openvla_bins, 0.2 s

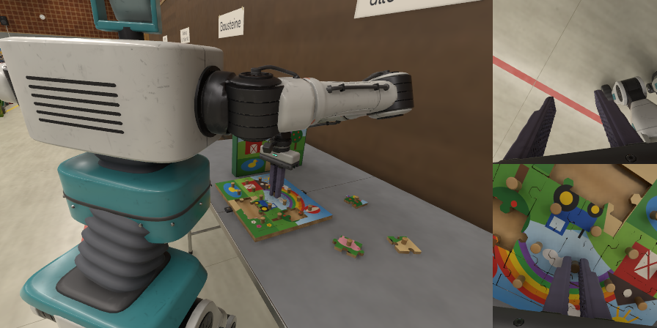R 102 102 851, -4 91 41, -73 -31 61, 12. L -480 -48 883, -4 91 40, 91 20 -37, 58. Base. Camera 458, 4 -92 -40

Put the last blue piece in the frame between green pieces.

127 127 129 128 128 128 1 128 128 128 128 128 128 115 128 128 128
